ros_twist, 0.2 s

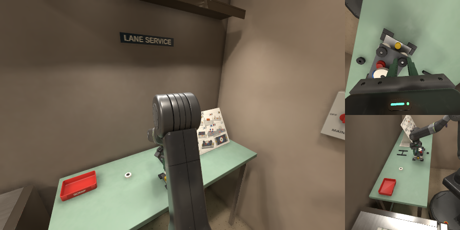R 494 228 59, 0 0 -100, 15 99 0, 25. Base. Camera -80 28 606, 90 27 -35, 29 -96 0

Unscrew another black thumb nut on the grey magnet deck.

twist: {linear: {x: -0.001, y: -0.002, z: 0.001}, angular: {x: 0.01, y: -0.04, z: 2.07}}
gripper: {position: 0.035}
cmd_vel: {linear: {x: 0.000, y: 0.000}, angular: {z: 0.00}}
